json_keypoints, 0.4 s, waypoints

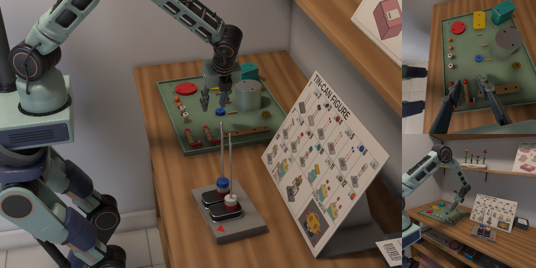R 515 -15 115, -7 45 -89, 99 14 0, 44. Base. Camera 222 -1551 1012, 14 83 -54, 98 -18 -4
{"arm": {"points": [522.9, -69.4, 221.3, 483.2, -19.8, 114.6, 547.0, -10.7, 114.5]}, "base": [0.0, 0.0, 0.000]}

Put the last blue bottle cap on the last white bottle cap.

{"arm": {"points": [579.5, 34.0, 174.8, 529.0, 71.4, 67.6, 588.3, 96.8, 67.9]}, "base": [-0.1, 0.1, 0.000]}
